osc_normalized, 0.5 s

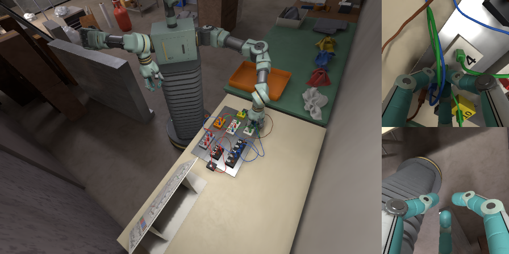R 433 -122 355, 0 0 -100, 0 -100 0, 23, tips 0 -19 146, 17 9 147, -17 10 147. L 567 421 78, -1 4 -100, 48 -88 -4, 2, tips 0 8 145, 8 -5 144, -8 -5 144. Base. Camera 1173 82 947, -60 -4 -80, 7 99 -10

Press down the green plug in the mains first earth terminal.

[0.009, 0.005, -0.003, 0.000, 0.000, 0.000, 0.68, 0.000, 0.000, 0.000, 0.000, 0.000, 0.000, 0.000, 0.000, 0.000, 0.007, 0.005, 0.080, 0.000, 0.000, 0.000, 1.00, 0.000, -0.033, -0.020, -0.037, 0.017, -0.023, 0.030, 0.023, -0.023, 0.000, 0.000, 0.000]
